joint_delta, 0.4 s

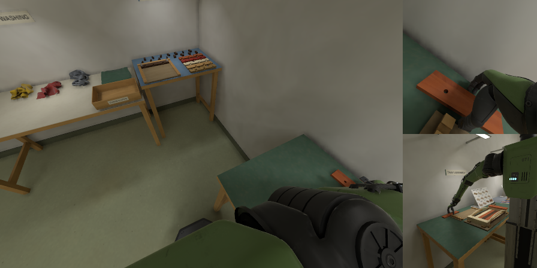R joints -65 68 45 1 143, -9 -800 22, 1 -6 -100, 10 -99 6, 68, tips 15 5 124, 24 88 126, 7 88 125, -10 40 66. Torso joints 805. Base. Head -23 52. Camera 120 -26 694, 57 -24 -78, -39 -92 0

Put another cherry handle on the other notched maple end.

R493502505504506499t500500500i500500500m500501500r500500499 T499 B500500500
